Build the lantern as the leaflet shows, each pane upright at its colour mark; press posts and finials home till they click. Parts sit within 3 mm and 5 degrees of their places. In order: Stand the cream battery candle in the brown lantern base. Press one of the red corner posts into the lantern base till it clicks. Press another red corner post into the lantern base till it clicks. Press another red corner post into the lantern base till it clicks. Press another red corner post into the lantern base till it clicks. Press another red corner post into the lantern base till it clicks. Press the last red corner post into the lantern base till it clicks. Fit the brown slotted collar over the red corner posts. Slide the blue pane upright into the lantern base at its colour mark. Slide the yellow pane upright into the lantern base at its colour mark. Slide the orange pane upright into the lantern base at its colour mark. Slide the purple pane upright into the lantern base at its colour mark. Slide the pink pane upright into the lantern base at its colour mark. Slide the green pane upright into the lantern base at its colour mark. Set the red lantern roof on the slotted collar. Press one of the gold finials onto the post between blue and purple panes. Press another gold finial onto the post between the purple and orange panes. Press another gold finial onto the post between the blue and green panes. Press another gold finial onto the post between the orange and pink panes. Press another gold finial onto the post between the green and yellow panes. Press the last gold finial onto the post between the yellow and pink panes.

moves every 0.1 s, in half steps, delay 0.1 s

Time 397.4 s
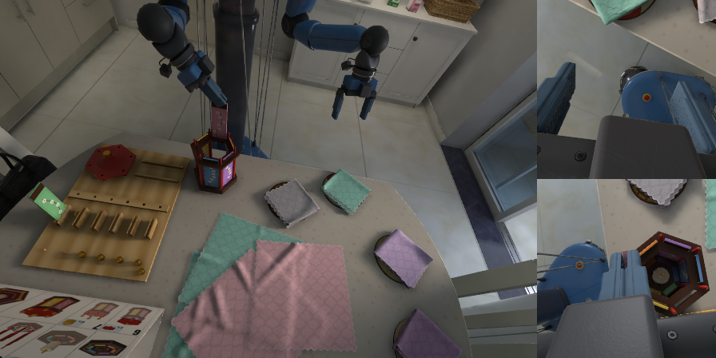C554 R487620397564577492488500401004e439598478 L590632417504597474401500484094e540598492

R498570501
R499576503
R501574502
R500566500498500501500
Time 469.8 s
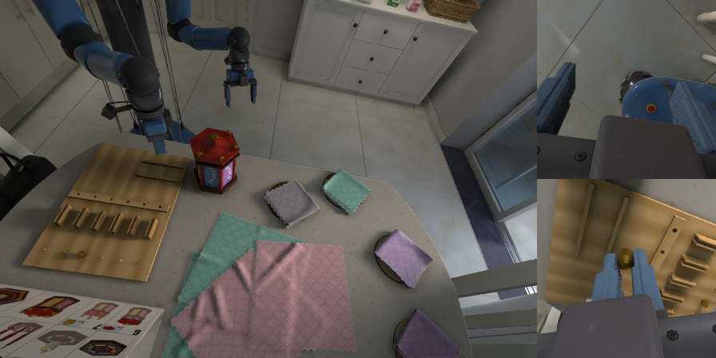C554 R448644374500600500544500410015e389606426 L499667460511597476408500460094e432632521

R577474545500480500500
R565484538500484500500
R546498527500488500500
R525510513
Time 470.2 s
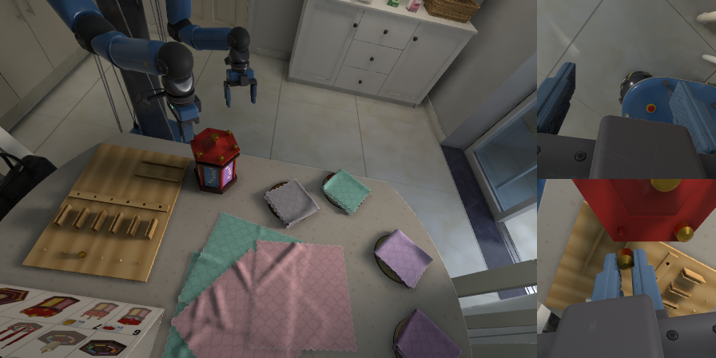C554 R464640384500600500557500418015e401599429 L499667460511597476408500460094e432632521

R508518504501498497500
R500514500
R498506501500500500500
hold
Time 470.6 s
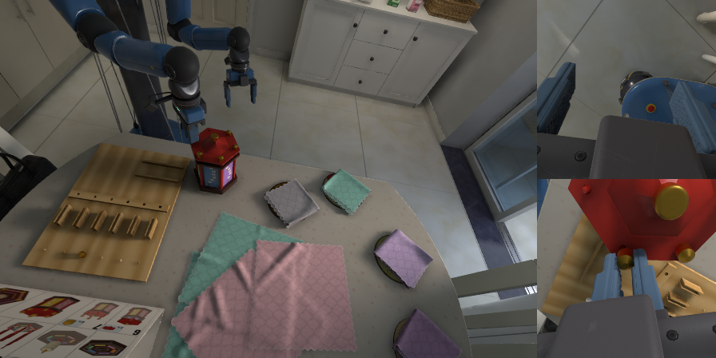C554 R465643384501600500558500419015e401599429 L499666460511597476408500460094e432632521

hold
R500498500
hold
R500498500
R500498500
hold
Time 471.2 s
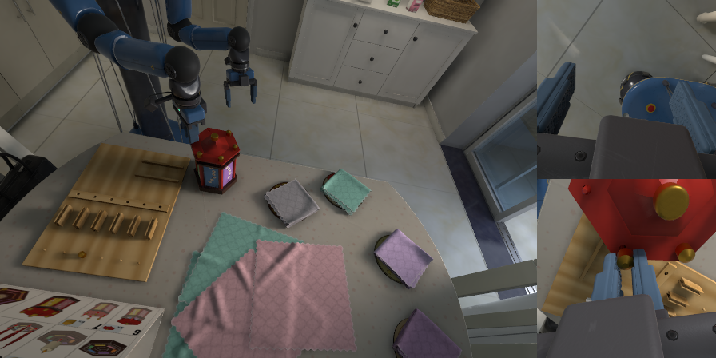C554 R465642384500600500558500419015e401599429 L499666460511597476408500460094e432632521

hold
R501504502
R499508504
R499512504
R499514503
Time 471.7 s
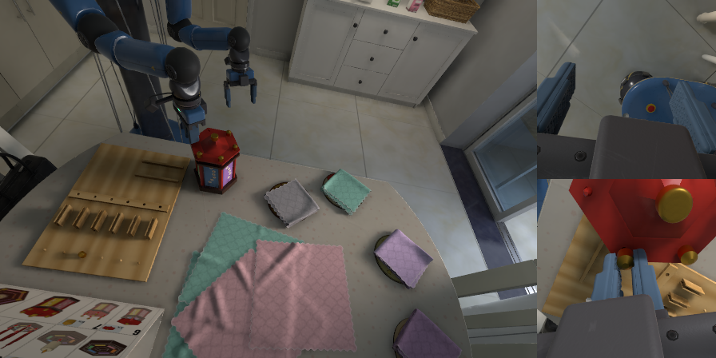C554 R465644385500600500558500419015e401599430 L499666460511597476408500460094e432632521

R500518500
R500520500
R500522500
R500530500
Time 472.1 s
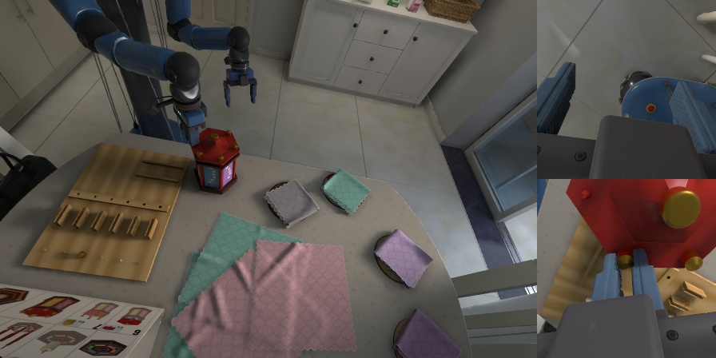C554 R465646385501600500558499419015e400599430 L498666460511597476408500460094e432632521

hold
R500530500
hold
hold
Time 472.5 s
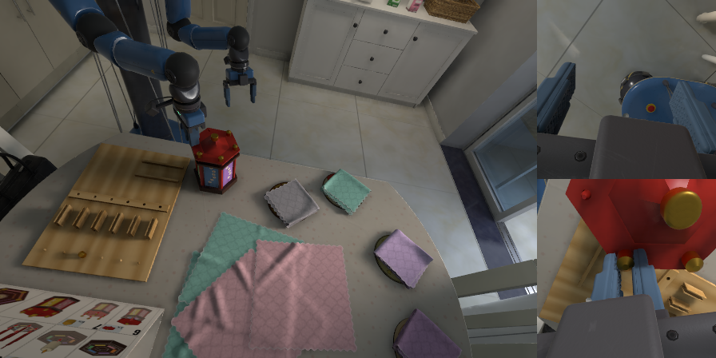C554 R465647385501600500558499419015e400600430 L498666460511597476408500460094e432632521

R500512500
R500500500501500502510
R500498500501500502509
hold
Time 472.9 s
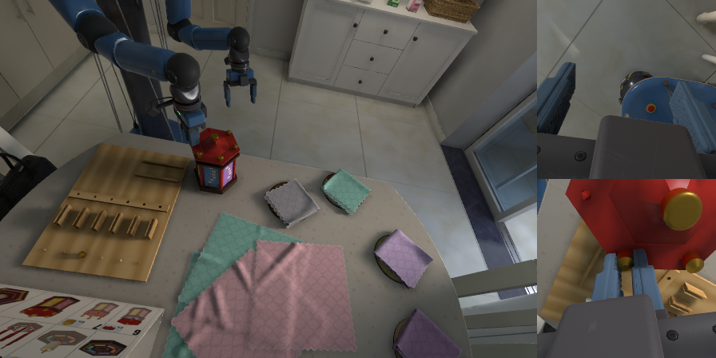C554 R465647385500600500558500419015e400600430 L499667459511597476408500460094e432632521

hold
hold
hold
R500496500
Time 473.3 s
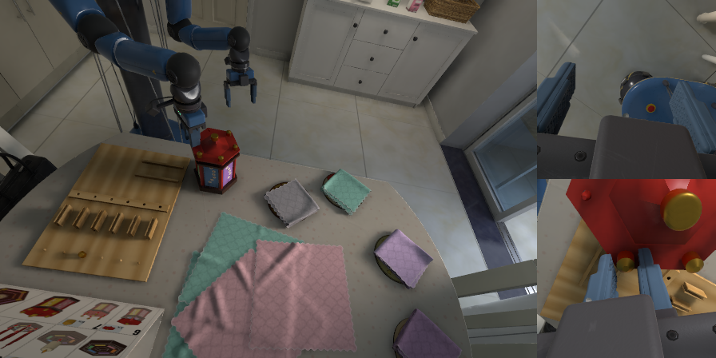C554 R465646385500600500558500419024e400600430 L499666460511597476408500460094e432632521

R500484500
R500472500
R503474503
R509484508
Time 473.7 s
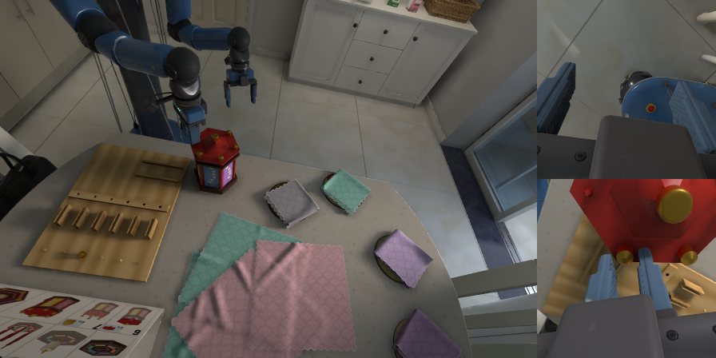C554 R466642385500600500558500419024e401599430 L499666460511597476408500460094e432632521

hold
R503498501
hold
R500498500500500500476
hold
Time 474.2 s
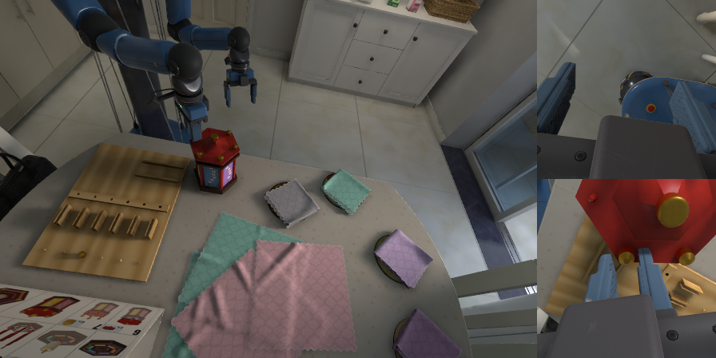C554 R467641386500600500558500419024e402598430 L499666460511597476408500460094e432632521

hold
hold
hold
hold
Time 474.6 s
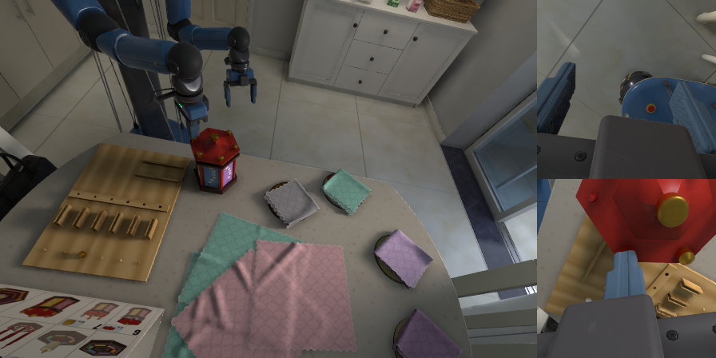C554 R467641386500600500558500419000e402598430 L499666460511597476408500460094e432632521

R500504500
R500512500
R498518501
R498520501
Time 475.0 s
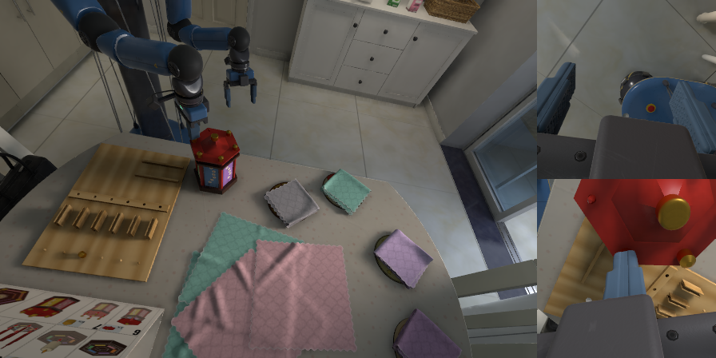C554 R467642386500600500558500419000e402598430 L498666460511597476408500460094e432632521

R498528501
R498536501
R498540501
hold
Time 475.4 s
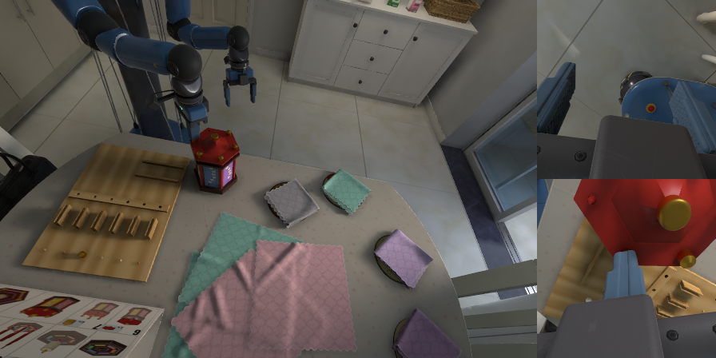C554 R467643386501600499558498419000e402598430 L498666460511596476408500460094e432632521

hold
R498516501
R497498499
R497486497502502499500
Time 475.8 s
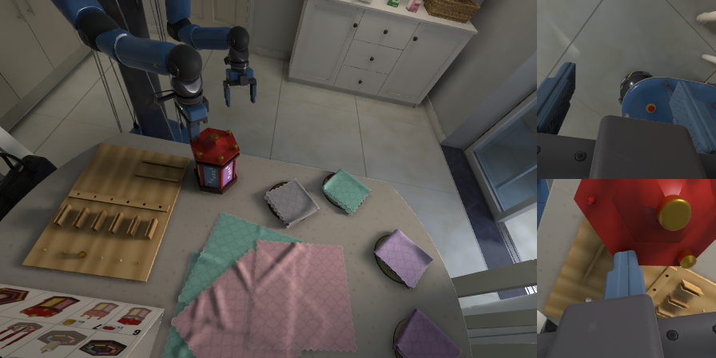C554 R467643386500600500558499419000e402598430 L498667460511597476408500460094e432632521

R492478494499504498530
R481484487498512494500
R473498473497522490500
R462514460496528489500
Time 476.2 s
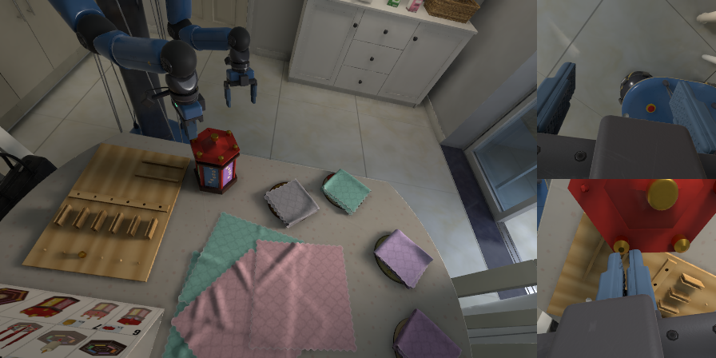C554 R464640383503600499552497415015e400599429 L499666460511597476408500460094e432632521

R460522452496532487500
R457526451495534485500
R455526451495534485500
R456526453495534485500
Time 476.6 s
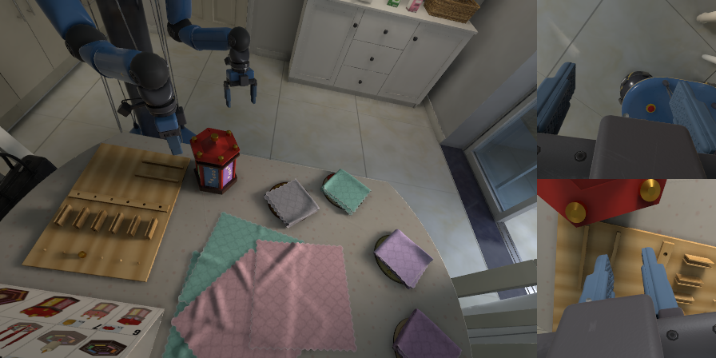C554 R454645371514599493526490404030e389608428 L499667459510597476408500460094e432632521

R455526451493534485500
R455526451493534485500
R457524451495534485500
R457526451495534485500
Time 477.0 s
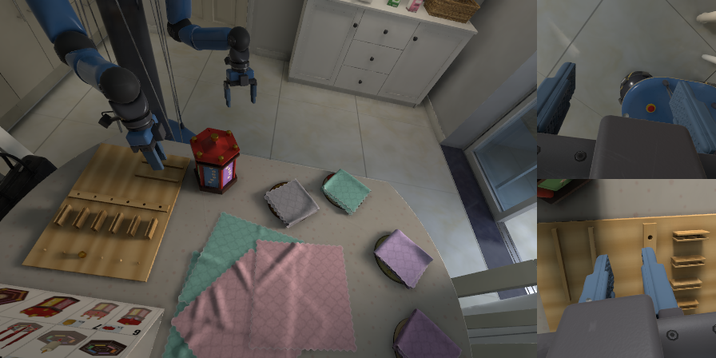C554 R445650362522596485501485401030e382612428 L499666460511597476408500460094e432632521

R455526451496534487500
R453524450496534487500
R453524450495534485500
R455526449493534485500
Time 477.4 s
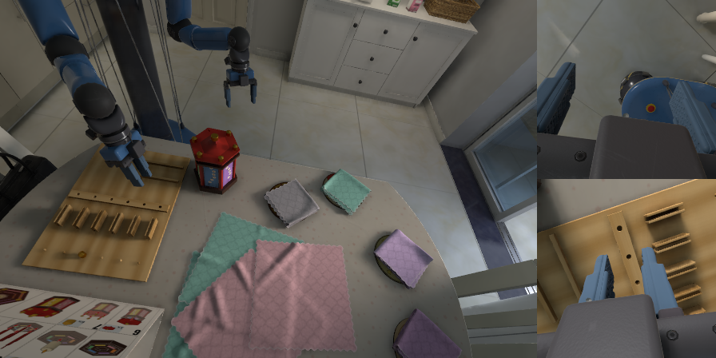C554 R434657349528592475470483406030e372617428 L499666460511597476408500460094e432632521

R455526451493534485500
R455524451495534485500
R453524450495534485500
R453524450493534485500
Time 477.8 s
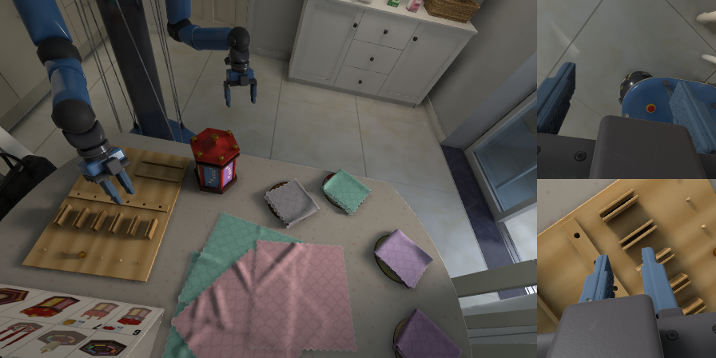C554 R424662338531588463445485418030e366619428 L499666460511597476408500460094e432632521

R453524452496534487500
R453524452496534487500
R451524451493536485500
R451526451493536485500
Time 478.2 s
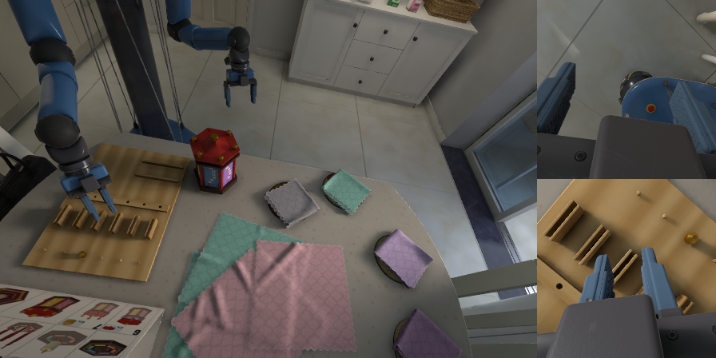C554 R413668326529583452423490436030e363619427 L499666460511597476408500460094e432632521

R453524450495534485500
R451526451495534485500
R455528456496532487500
R464530467497524490500
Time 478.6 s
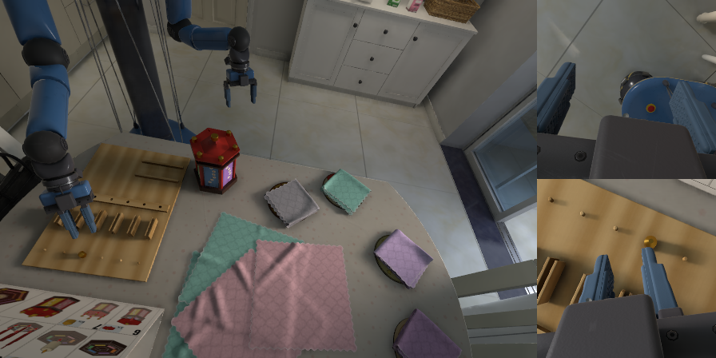C554 R403674315524578443409498459030e360618423 L499666460511597476408500460094e432632521

R476528478496516493500
R488516489497508497500
hold
hold
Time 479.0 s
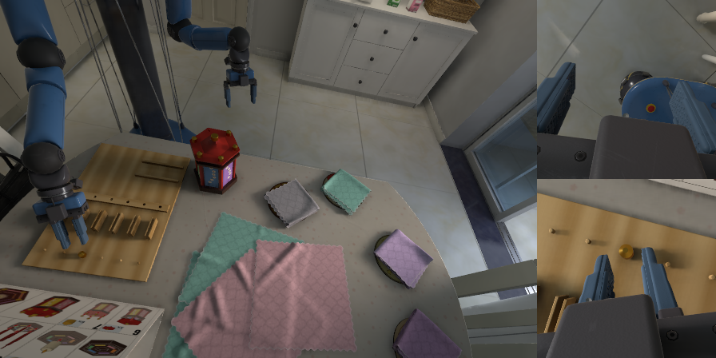C554 R400678312522576440406500465030e360617421 L499666460511597476408500460094e432632521

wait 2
R500500500
R502508493
R507520483
R509528476
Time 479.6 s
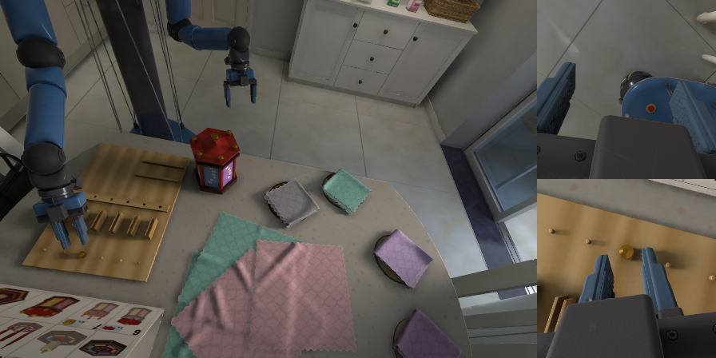C554 R400680311522577440406500465030e361614419 L499666460511597476408500460094e432632521

R509530476
R507522483
R502508493
hold
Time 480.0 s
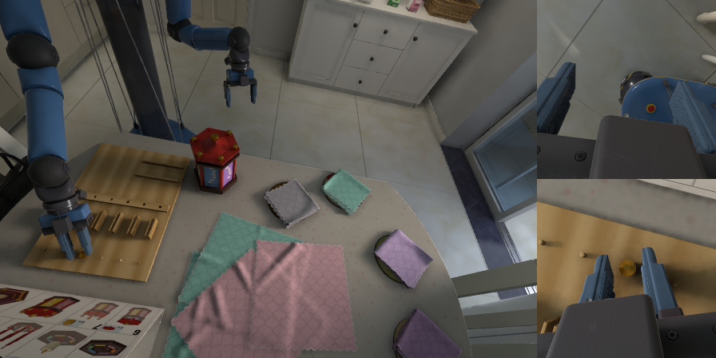C554 R402685307522577440406500465030e364608411 L499667459511597476408500460094e432632521

hold
R501500502502500499470
hold
hold
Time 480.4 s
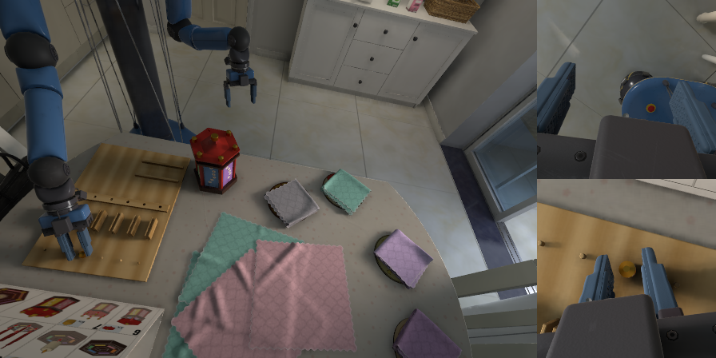C554 R402685307523577440406500465030e364607411 L499666460511597476408500460094e432632521

hold
hold
hold
hold
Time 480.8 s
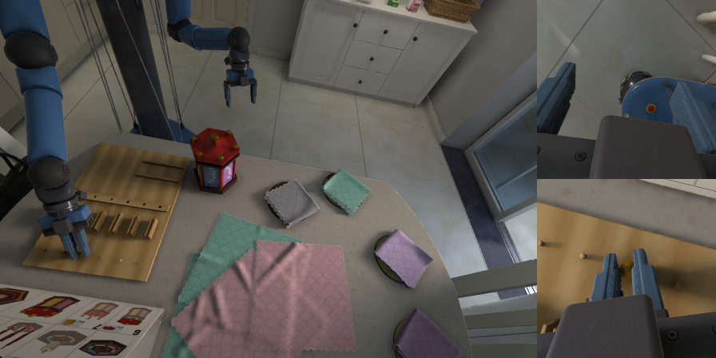C554 R402685307522577440406500465015e364607411 L499666460511597476408500460094e432632521

hold
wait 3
R501484502
R506470506
R523460526
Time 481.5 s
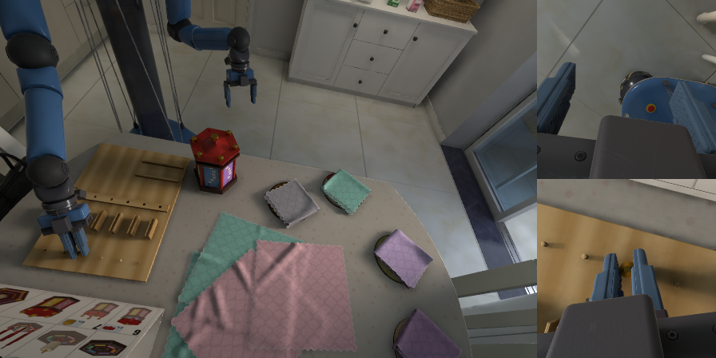C554 R403682308522577440406500465015e363610413 L499666460511597476408500460094e432632521

R538454547500502500500
R551454562
R560454569500502500500
R562456571
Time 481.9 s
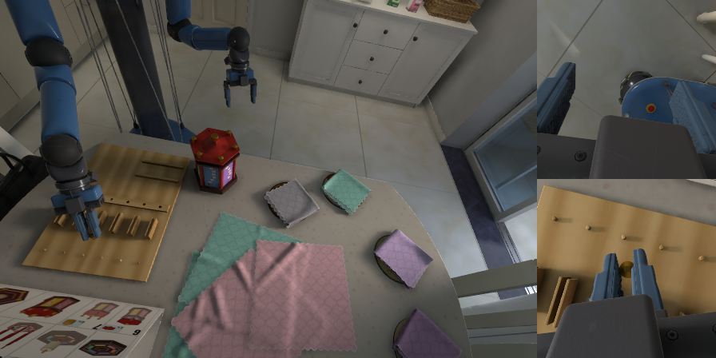C554 R413672320522577440406500466015e365619427 L499666460511597476408500460094e432632521

R563456572500502500500
R563456572
R563456572
R563456572500502500500
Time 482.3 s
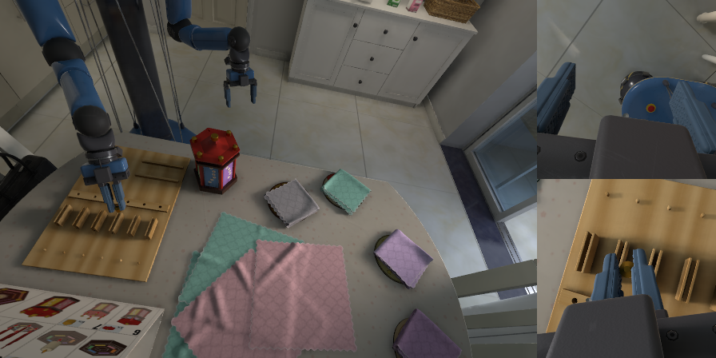C554 R425663335521577440405500467015e366622434 L499666460511597476408500460094e432632521

R561456573
R560456571
R562456571
R562456571500502500500
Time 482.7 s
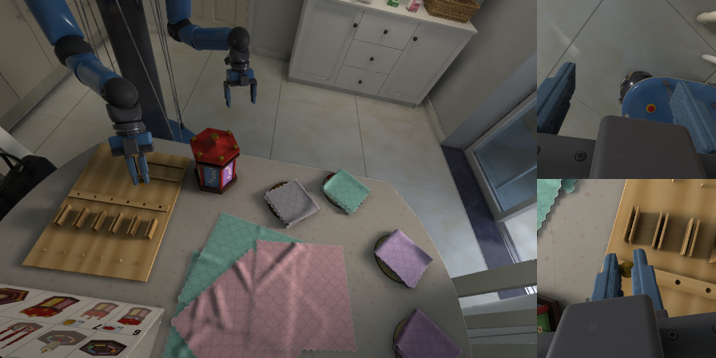C554 R439653351520577439405500468015e370624441 L499666460511597476408500460094e432632521

R560456571
R563456572
R563456572
R561456573500502500500
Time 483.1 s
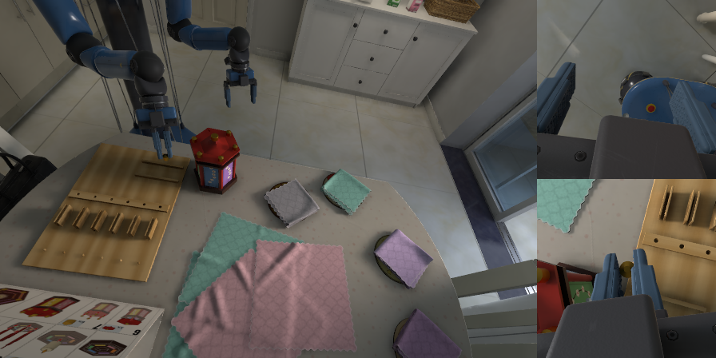C554 R452643367520577439405500469015e377623446 L499666460511597476408500460094e432632521

R560456571
R562456571
R562460571502502499500
R557474566
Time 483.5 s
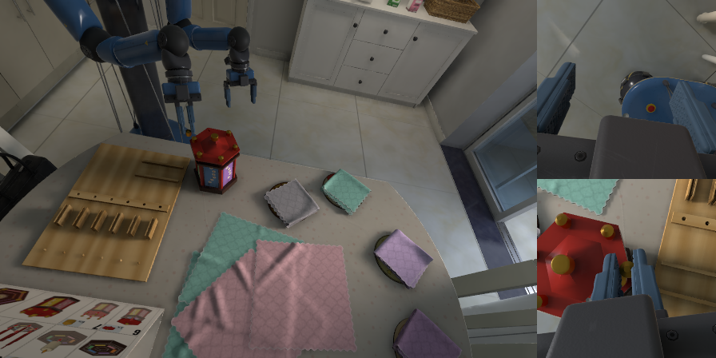C554 R466634384519577439404500471015e386619450 L499666460511597476408500460094e432632521

R550490558
R537510543
R524528530
R511540515500500500500
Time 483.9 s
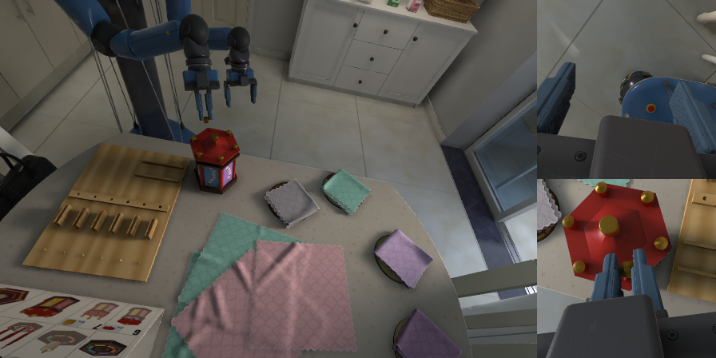C554 R476634396518577439404500471015e393616454 L499667460511597476408500460094e432632521

R504542505
R501526502
hold
R500500500
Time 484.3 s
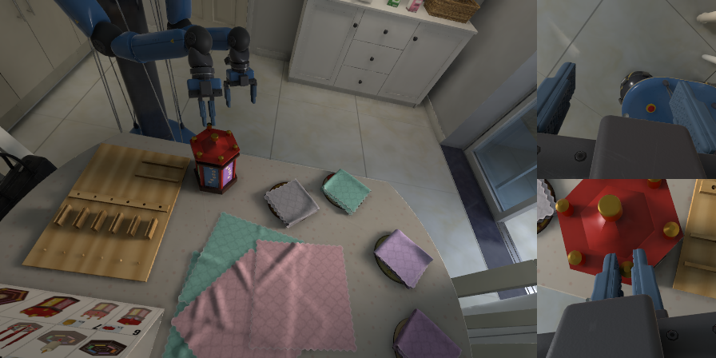C554 R477640397518577439404500471015e392617455 L499666460511597476408500460094e432632521

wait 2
R500504500
R498510501
R498514501
R500514500
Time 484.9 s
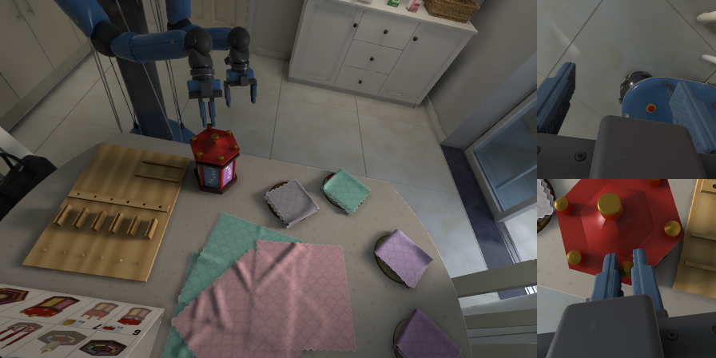C554 R476641397518577439404500471015e392617455 L499667460511597476408500460094e432632521

R500510500
R500508500
hold
hold
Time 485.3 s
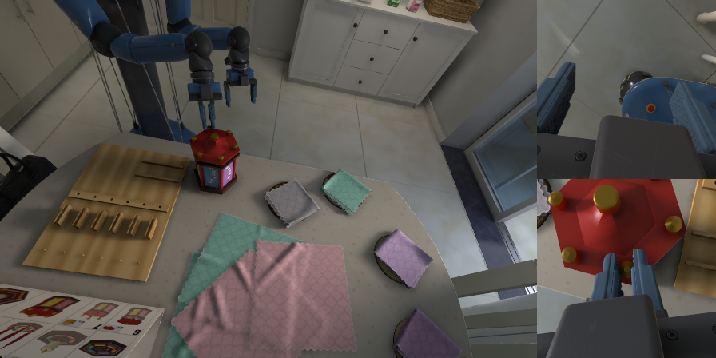C554 R476644397518577439404500471015e391617455 L499666460511597476408500460094e432632521

R500500500
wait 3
R500502500
hold
hold
R500502500500500500510
R500498500500500500509
R500488500
R501476497
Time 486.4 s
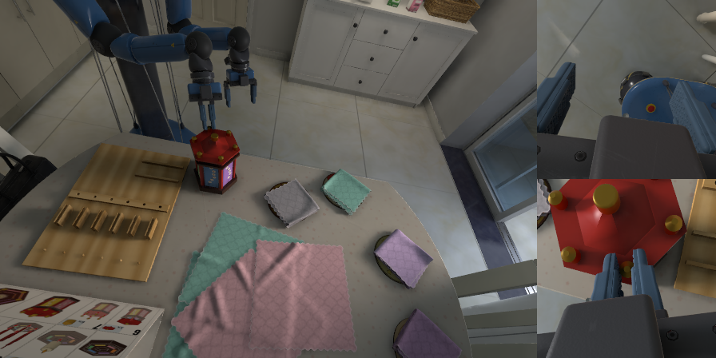C554 R476644397518577439404500471015e391617455 L499667460511597476408500460094e432632521

R501476496
R501484496
hold
R499498498
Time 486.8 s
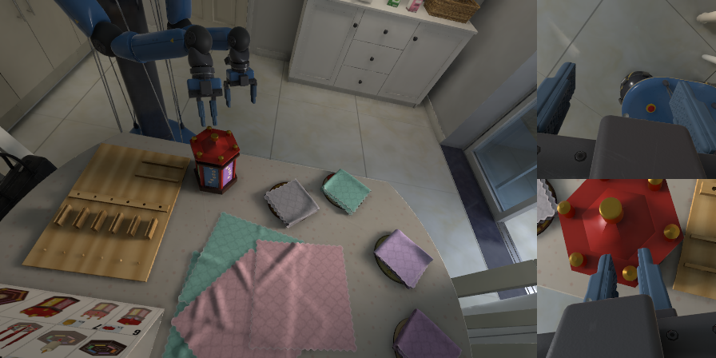C554 R477639396518577439404500471024e392616455 L499666460511597476408500460094e432632521

R499500498500500500476
hold
hold
hold
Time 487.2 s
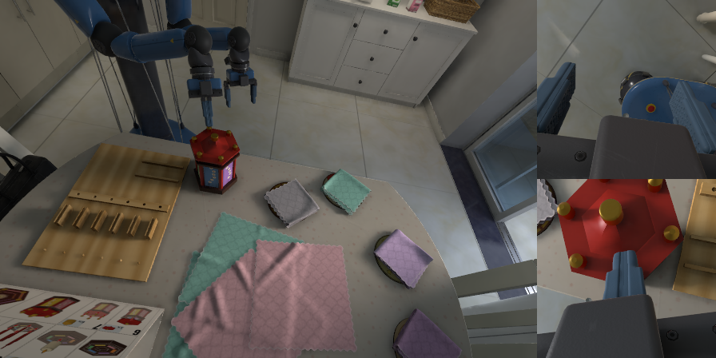C554 R477639396518577439404500471000e392616455 L499666460511597476408500460094e432632521

hold
R500508500
R500516500
R499518503
R498528501
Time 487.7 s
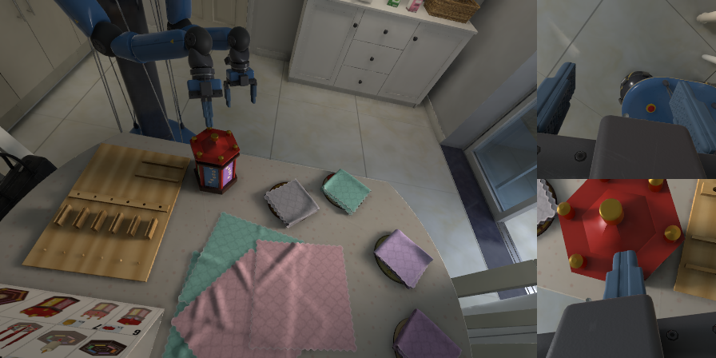C554 R477640396519576438404501472000e392616455 L498666460511597476408500460094e432632521

R500534500
R498540501
R497542499
hold
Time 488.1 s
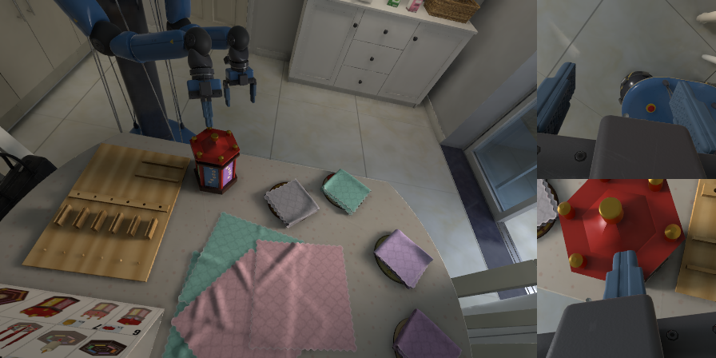C554 R477640396520575437404502472000e392617455 L498666460511596476408500460094e432632521

hold
R497520499
R497500499
R497480499
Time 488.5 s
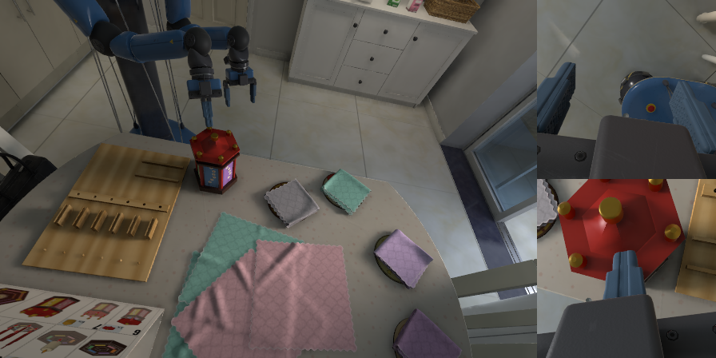C554 R477640396519575437404501471000e392617455 L498666460511597476408500460094e432632521

R491456505503500501540
R476436518502500499540
R460428527500500500540
R449428531500500500540
